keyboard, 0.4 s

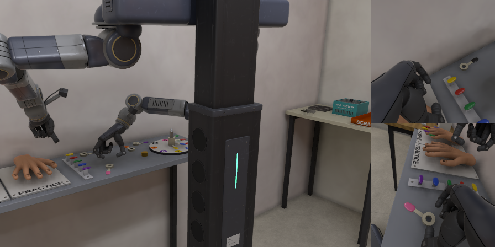R -277 458 1193, 11 94 -33, -95 0 -31, 25, tips 17 19 107, 16 75 107, 6 43 74, -10 40 66, -21 39 59. L -466 377 1161, 29 94 19, 54 0 -84, 25, tips 16 -19 106, 16 -75 108, 6 -43 74, -10 -40 66, -21 -40 59. Base. Camera 1213, 0 26 97, 100 -1 0

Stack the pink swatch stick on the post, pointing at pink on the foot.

R> a6 f19 s5 q10
